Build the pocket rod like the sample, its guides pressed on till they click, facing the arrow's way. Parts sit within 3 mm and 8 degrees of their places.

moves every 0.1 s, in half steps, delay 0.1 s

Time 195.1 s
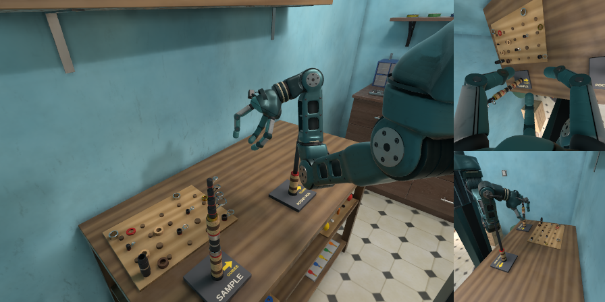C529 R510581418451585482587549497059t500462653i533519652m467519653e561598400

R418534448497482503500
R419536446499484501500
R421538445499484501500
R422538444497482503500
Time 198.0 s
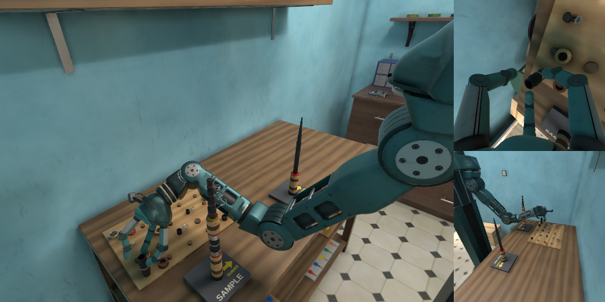C529 R439631358466582453577553536048t500468653i528516652m472516653e528611361

R496510496t500502499i497498499m503498499
Rt500508498i490494497m511494496
Rt500496502i504503502m495503502
R500498500
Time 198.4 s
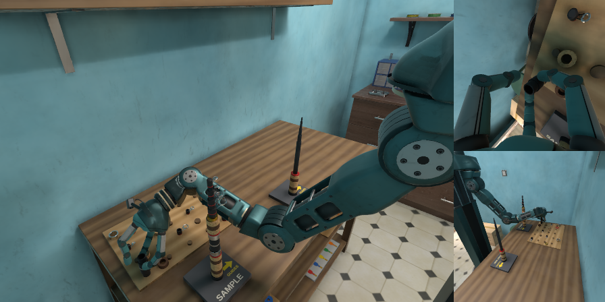C529 R438634357466582453577553536030t500475650i521512650m481511650e528611360

Ri506504503m492504503
Ri503502501m496502501
Rm499501500
R500500500t500506500i495497500m506497500
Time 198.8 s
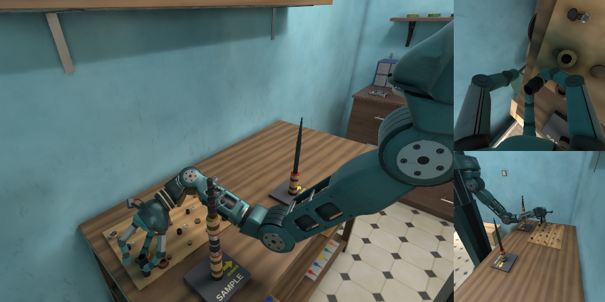C529 R438634357466582454577553536044t500470653i526515653m474515653e528611360

R500502500t500512500i489494500m511494500
R500504500t500503499i496498499m504498499
Rt500506498i491495497m508495497
R500502500t500505498i492496496m508496496
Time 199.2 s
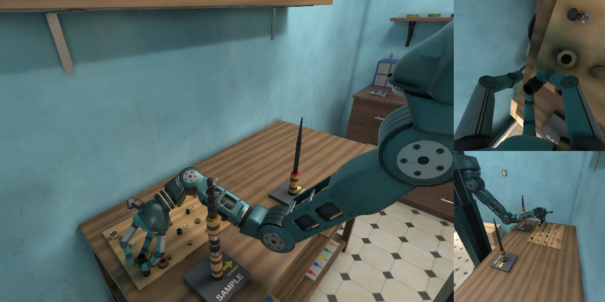C529 R438634357466582454577553536030t500478652i520512653m480512653e528611360

hold
R500498500
R500492500
R500482500
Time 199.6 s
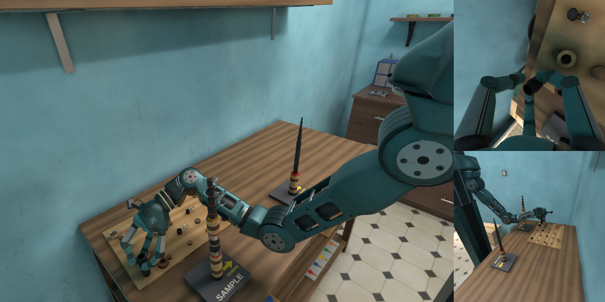C529 R438634357466582454577553536024t500483651i519511652m481511652e528611360

R500474500
R500472500
R500474500
R500482500
